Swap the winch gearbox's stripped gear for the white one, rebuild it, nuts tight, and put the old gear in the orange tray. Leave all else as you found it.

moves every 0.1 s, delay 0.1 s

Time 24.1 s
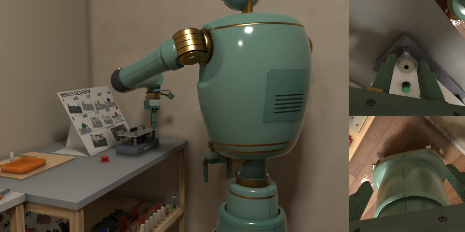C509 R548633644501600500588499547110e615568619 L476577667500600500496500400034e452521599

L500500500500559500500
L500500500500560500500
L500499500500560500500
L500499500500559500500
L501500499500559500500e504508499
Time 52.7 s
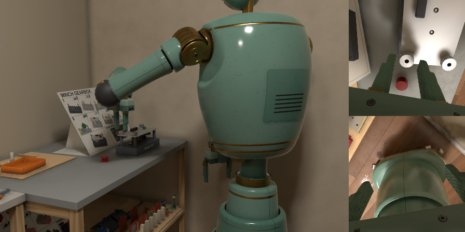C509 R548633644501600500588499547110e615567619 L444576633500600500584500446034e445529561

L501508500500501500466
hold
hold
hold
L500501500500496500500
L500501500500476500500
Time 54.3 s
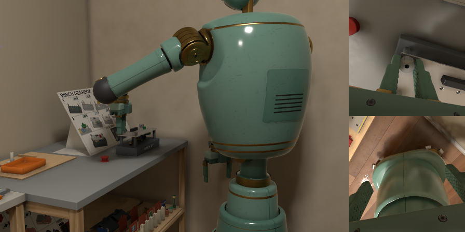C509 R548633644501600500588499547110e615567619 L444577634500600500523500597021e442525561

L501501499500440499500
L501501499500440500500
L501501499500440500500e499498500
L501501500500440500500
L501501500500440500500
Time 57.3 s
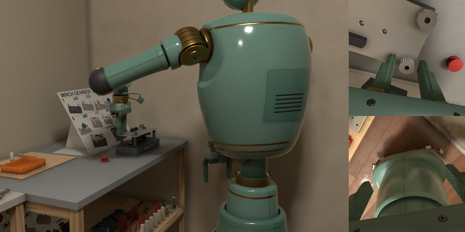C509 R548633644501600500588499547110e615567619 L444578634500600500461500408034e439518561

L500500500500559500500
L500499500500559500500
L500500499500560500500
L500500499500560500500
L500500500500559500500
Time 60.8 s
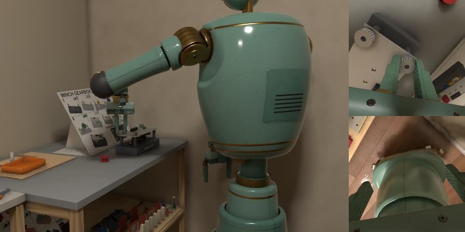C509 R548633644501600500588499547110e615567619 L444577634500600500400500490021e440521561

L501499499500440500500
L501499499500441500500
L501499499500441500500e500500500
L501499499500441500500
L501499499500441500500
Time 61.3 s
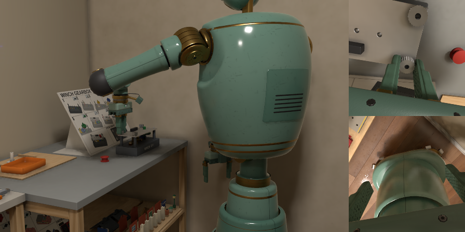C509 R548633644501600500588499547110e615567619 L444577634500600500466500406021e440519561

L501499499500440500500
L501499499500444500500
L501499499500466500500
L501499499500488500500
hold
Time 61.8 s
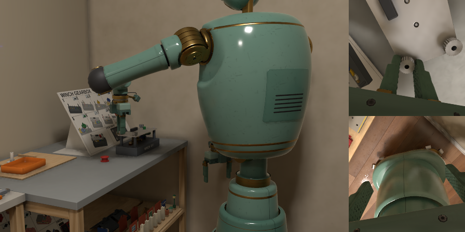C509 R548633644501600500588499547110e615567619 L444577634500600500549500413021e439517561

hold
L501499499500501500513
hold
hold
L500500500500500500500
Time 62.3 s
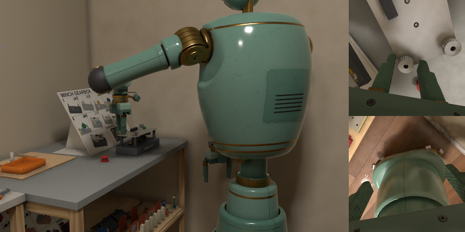C509 R548633644501600500588499547110e615567619 L444577633500600500550500413034e439517561

L500500500500504500500
L500500500500525500500
L500500500500547500500
L500500500500557500500
L500499500500559500500
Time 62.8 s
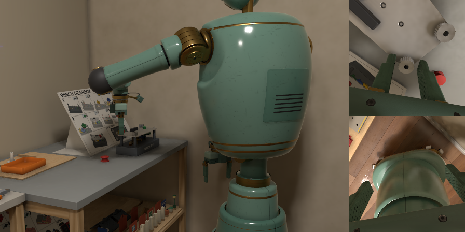C509 R548633644501600500588499547110e615567619 L444577633500600500505500400034e439518561

L500499500500560500500
L501500500500560500500
L500500500500559500500
L500500500500559500500e503507499
L500500499500559500500
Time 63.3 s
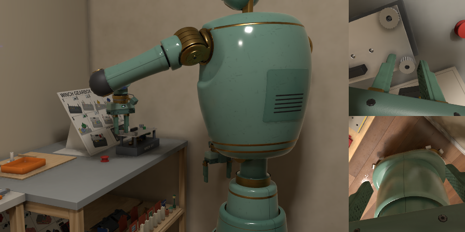C509 R548633644501600500588499547110e615567619 L444577634500600500407500463034e440520561

L501500499500559500500
L500499500500560500500
L500499500500560500500
L500499500500559500500
L500500500500559500500e503507500
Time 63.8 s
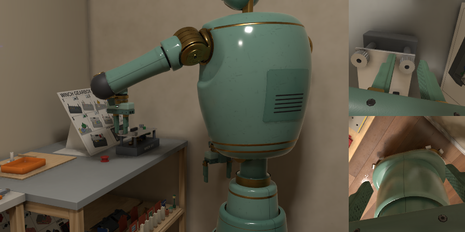C509 R548633644501600500588499547110e615567619 L444577633501600500419501559034e441522561

L500500500501559500500
L501500500501559500500
L501499500500559501500
L500500500500560501500
L500499500500560500500e504507500
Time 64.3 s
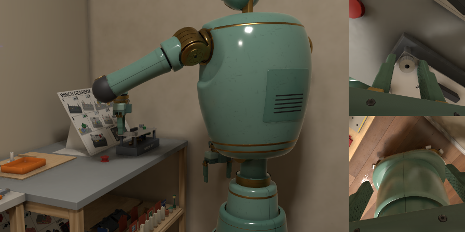C509 R548633644501600500588499547110e615568619 L444577634500600500529500596034e442525561

L500499499500559500500
L500500499500559500500
L500500500500555500466
L500499500500534500500
L500500500500512500500
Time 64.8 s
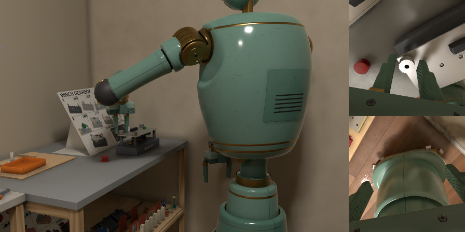C509 R548633644501600500588499547110e615567619 L444577633500600500594500534021e444527561

hold
L500500500500496500500
L500500500500475500500
L500500500500453500500e499498499
L500500500500442500500
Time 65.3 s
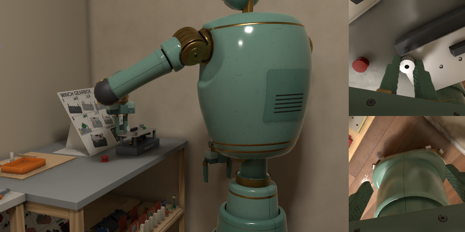C509 R548633644501600500588499547110e615567619 L444577633500600500585500553021e443527561

L500500500500441500500
L500500500500441500500
L500500500500441500500
L500500500500440500500e498497499
L500500500500440500500
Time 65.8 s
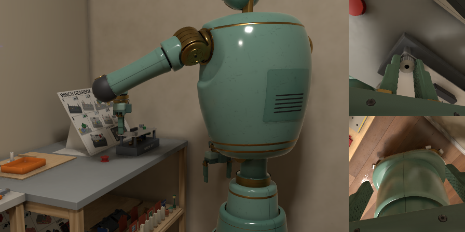C509 R548633644501600500588499547110e615567619 L444577634501600500490500599021e442524561

L500500499500441500500
L500500499500441500500
L500500499500441500500
L501500499500441500500
L501500499500440500500
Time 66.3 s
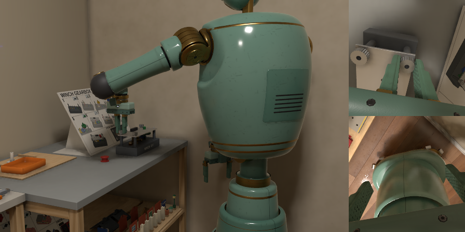C509 R548633644501600500588499547110e615568619 L444577634500600500403500524021e440521561

L501500499499440500500e499498501
L501500499499441500500
L501500499500441500500
L501500499500441500500
L501500499500441500500
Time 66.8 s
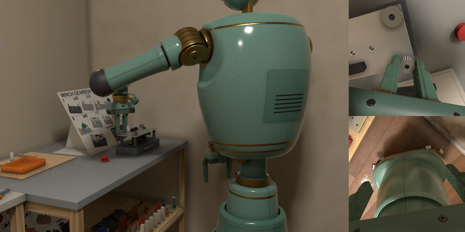C509 R548633644501600500588499547110e615568619 L444577634500600500429500430021e440519561

L501500499500441500500
L501500499500440500500
L501500499500440500500
L501500499500445500500
L501500499500466500500
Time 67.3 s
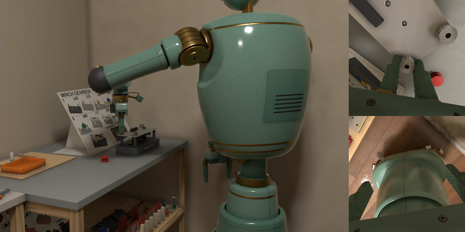C509 R548633644501600500588499547110e615568619 L444577634500600500540500408021e438516561

L501500499500488500500
hold
hold
L501500499500500500513
hold
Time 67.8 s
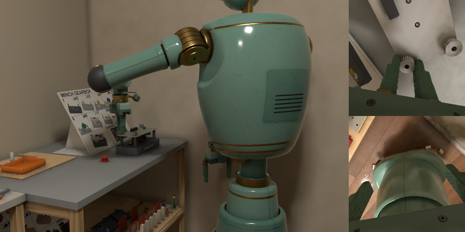C509 R548633644501600500588499547110e615568619 L444577634500600500550500413021e438516561

hold
hold
L500499501500505500500
L500499500500525500500e502505500
L500499500500547500500
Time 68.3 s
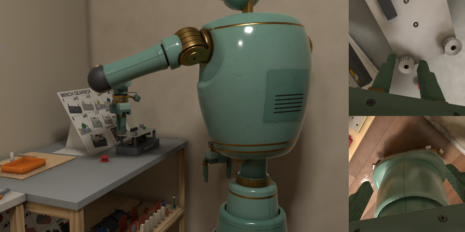C509 R548633644501600500588499547110e615568619 L444577634500600500543500410034e438516561

L501500500500558500500
L501500500500560500500
L500500500500559500500
L500500500500559500500
L500499500500559500500
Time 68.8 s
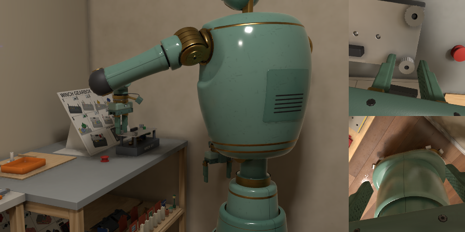C509 R548633644501600500588499547110e615568619 L444577633500600500441500419034e439519561

L500499500500560500500
L500500500500560500500e503507500
L500500500500559500500
L500500499500559500500
L501500499500559500500
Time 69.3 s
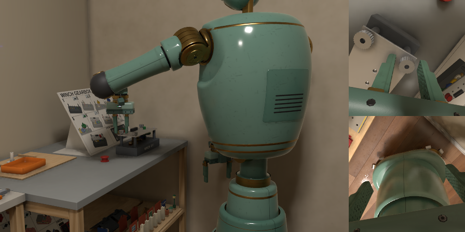C509 R548633644501600500588499547110e615568619 L444577634501600500402501518034e440521561

L501499500500559501500
L500499500500560501500
L500500500500560500500e504507500
L500500500500559500500
L500500500500559500500
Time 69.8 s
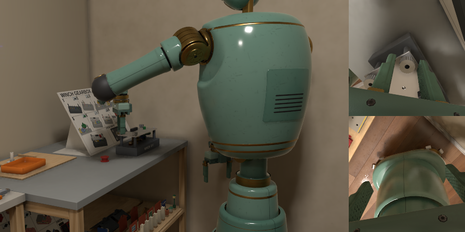C509 R548633644501600500588499547110e615567619 L444577633501600500473500596034e442523561

L500500500500559500500
L500499500500559500500
L500499500500559500500e504508500
L501499500501559500500
L501500499501555500466
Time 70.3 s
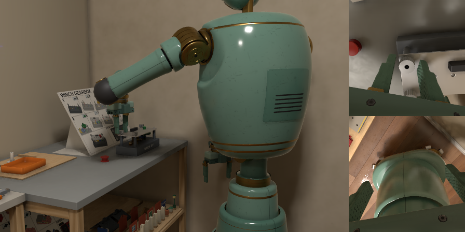C509 R548633644501600500588499547110e615567619 L444577634501600500582500558034e444527561

L500500499500535501500
L500500500500513500500
hold
L500500500500495500500
L500500500500474500500
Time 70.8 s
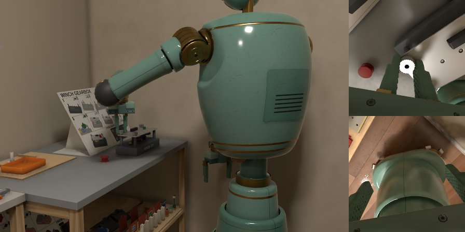C509 R548633644501600500588499547110e615567619 L444577633500600500595500532021e444528561

L500500500500453500500
L500500500500443500500
L500500500500441500500e498497500
L500500500500441500500
L500500500500440500500
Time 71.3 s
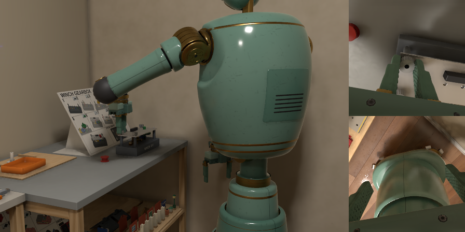C509 R548633644501600500588499547110e615568619 L444577634500600500523500597021e442525561

L500500500500440500500
L500500500500441500500
L500500499500441500500
L500500499500441500500
L500500499500440500500e499498500
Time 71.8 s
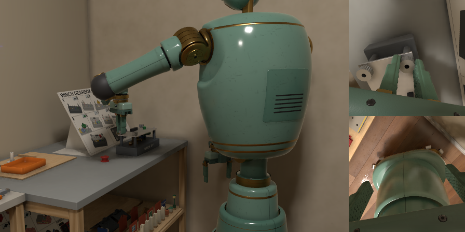C509 R548633644501600500588499547110e615567619 L444577634500600500430500571021e441522561

L501500499500440500500
L501500499500441500500
L501500499500441500500
L501500499500441500500
L501500499500441500500
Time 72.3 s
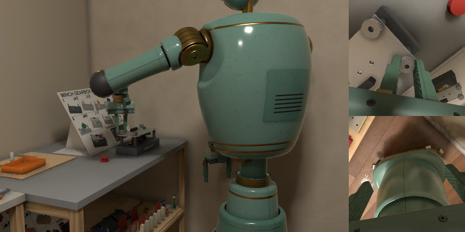C509 R548633644501600500588499547110e615568619 L444577634500600500405500468021e440520561

L501500499500441500500
L501500499500440500500
L501500499500440500500
L501500499500441500500e500499500
L501500499500441500500
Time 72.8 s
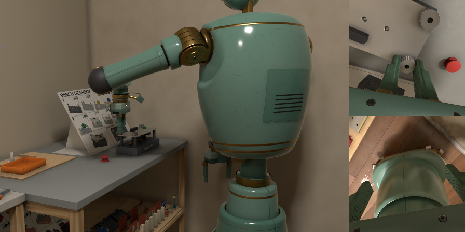C509 R548633644501600500588499547110e615568619 L444577634500600500488500401021e439517561

L501500499500445500500
L501500499500465500500
hold
hold
hold
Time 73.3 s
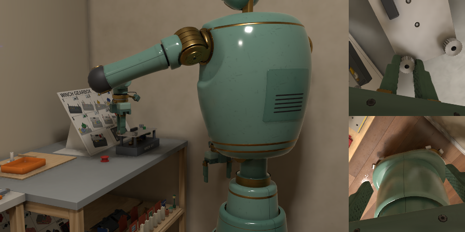C509 R548633644501600500588499547110e615567619 L444577634500600500550500413021e439517561

L501500500500500500513
hold
hold
hold
L500499500500514500500
L500499500500538500500
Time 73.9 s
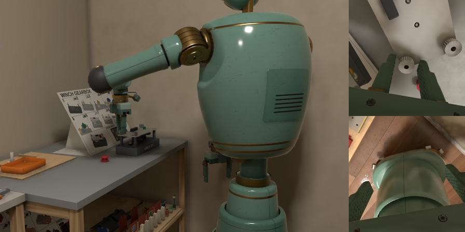C509 R548633644501600500588499547110e615567619 L444577633500600500550500413034e439517561

L500500500500554500500
L501500499500558500500
L501500499500559500500
L500500500500560500500
L500500500500560500500e503507500
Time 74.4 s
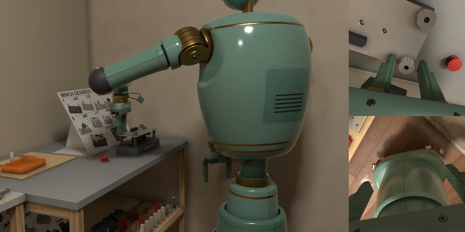C509 R548633644501600500588499547110e615567619 L444577633500600500451500413034e439518561

L500500500500559500500
L500500500500559500500
L500500500500559500500
L500499500500559500500
L500499499500559501500
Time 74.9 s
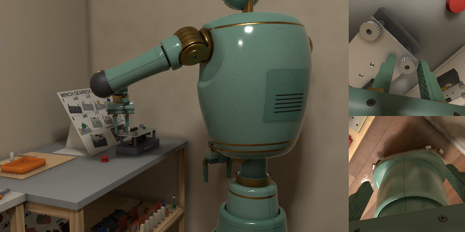C509 R548633644501600500588499547110e615567619 L444577634501600500400501495034e440521561

L501500499500559501500e503507500
L501500500500559500500
L500500500500560500500
L500499500500560500500
L500499500500559500500
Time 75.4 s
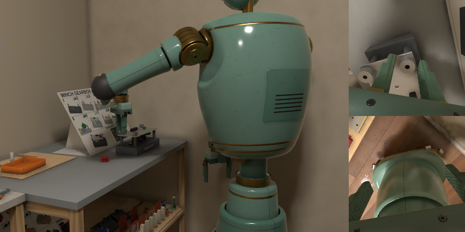C509 R548633644501600500588499547110e615567619 L444577633501600500452500588034e441523561

L500500500500559500500
L500500500500559500500e504508500
L500500500500559501500
L500500500500559500500
L501499500500559500500
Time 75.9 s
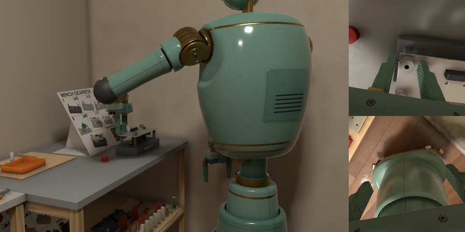C509 R548633644501600500588499547110e615567619 L444577634500600499567500575034e443527561

L500499500501559500500
L500499499501560500500e504508499
L500500499500560500500
L501500500500559500500
L501500500500546500500
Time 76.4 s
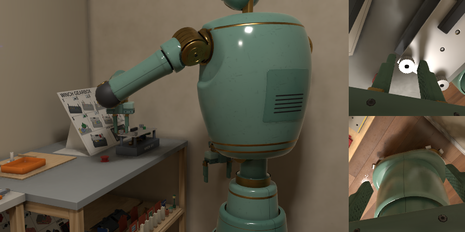C509 R548633644501600500588499547110e615568619 L444577633500600500596500472034e445530561

L500500500500522500500
hold
L500499500500500500500
hold
L500499499500500500466
hold
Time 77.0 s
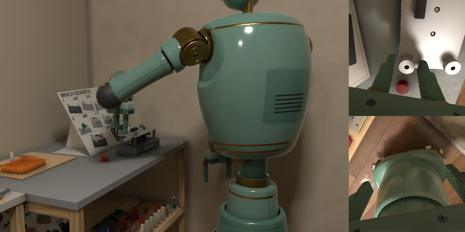C509 R548633644501600500588499547110e615568619 L444577634500600500583500444034e445530561

L500500500
hold
L501500500500486500500
L501500500500463500500
L500500500500447500500e498497500
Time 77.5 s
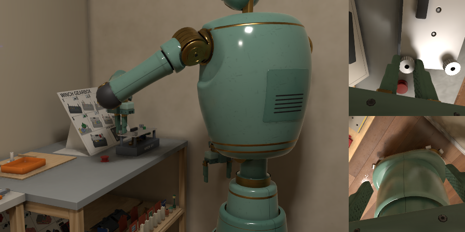C509 R548633644501600500588499547110e615568619 L444577633500600500587500451021e445530561

L500500500500441500500
L500500500500440500500
L500500500500441500500
L500500500500441500500
L500500500500441500500e499497500
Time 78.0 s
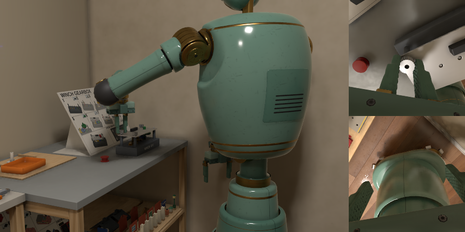C509 R548633644501600500588499547110e615568619 L444577633500600500585500553021e443527561

L500500500500441500500
L500500500500440500500
L500500500500440500500
L500500500500441500500
L500500500500441500500
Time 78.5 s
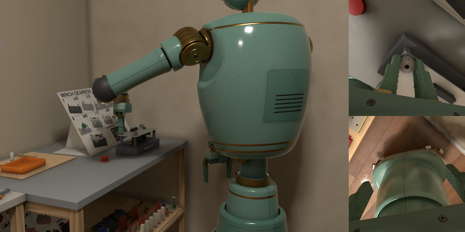C509 R548633644501600500588499547110e615567619 L444577634500600500489500599021e442524561

L500500500500441500500
L500500499500441500500
L500500499500440500500e499498500
L501500499500440500500
L501500500500441500500
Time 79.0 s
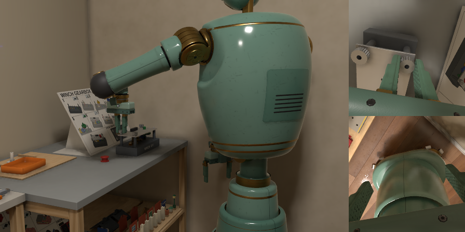C509 R548633644501600500588499547110e615567619 L444577634500600500406500534021e440521561

L501500500500441500500
L501500499500441500500
L501500499500441500500
L501500499500441500500
L501500499500440500500
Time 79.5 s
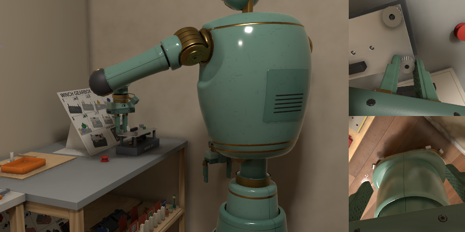C509 R548633644501600500588499547110e615567619 L444577634500600500428500430021e439519561

L501499499500440500500
L501498500500441500500
L501497500500441500500e499498500
L501497500501454500500
L500499500501478500500
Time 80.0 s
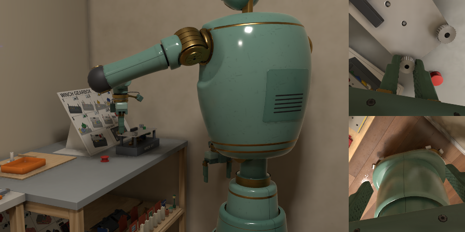C509 R548633644501600500588499547110e615568619 L444576634500600499532499405021e438516561

L500499500
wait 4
L500499500
hold
hold
L500488500500506500500
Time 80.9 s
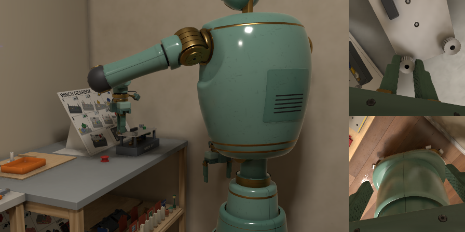C509 R548633644501600500588499547110e615568619 L444576634500600500549500413021e438516561

L498478498500515500500
L491478493499530500500
L484484488499544500500
L479493484500550500500
L476501483500551500500
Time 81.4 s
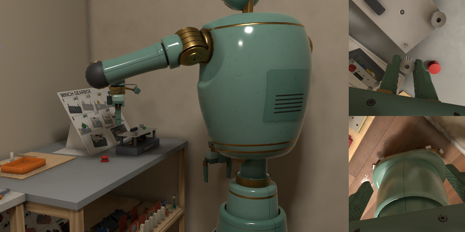C509 R548633644501600500588499547110e615568619 L440568631500600500509500400021e437512558

L476508483500551500500
L479513485500552500500
L486520490500552501500
L494526495500552501500e506516498
L498529499500552500500
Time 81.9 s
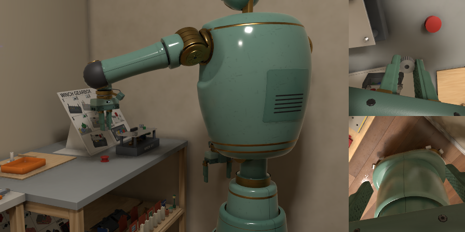C509 R548633644501600500588499547110e615568619 L429573623501600500423500436021e438513551

L500530500500552500500
L501530500500552501500
L501530500500549501500
L500528500501533501500
L500526499501517500500
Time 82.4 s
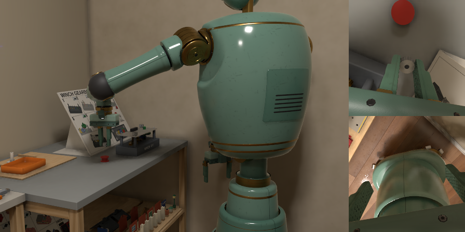C509 R548633644501600500588499547110e615567619 L428590623500600499404501527021e441522553

L500519499
L501512500
L501505500500500501500
hold
hold
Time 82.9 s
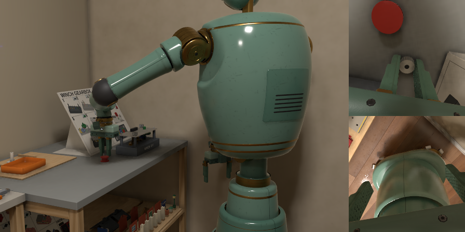C509 R548633644501600500588499547110e615567619 L428599622500600500409500541021e443527553

L500500500500500500513
hold
hold
hold
L500497500500501500500
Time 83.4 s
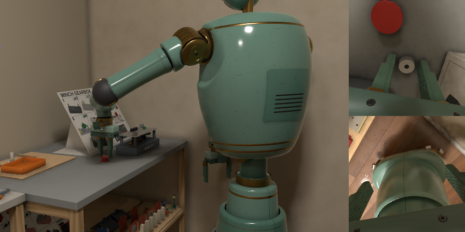C509 R548633644501600500588499547110e615567619 L428599623500600500409500541034e444527554

L500484500500505500500
L501469500500513500500
L500458500500530500500
L500452500500546499500
L500449500499554499500
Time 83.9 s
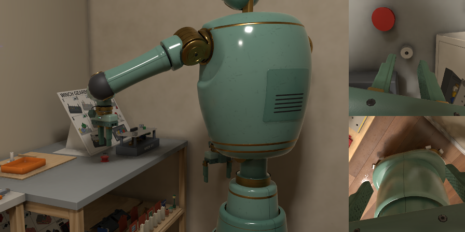C509 R548633644501600500588499547110e615567619 L428585623500600500427500568034e441521552

L503452503499556500500
L511465516500556500500
L520480530500556500500
L525494538499556500500
L527502541500556500500
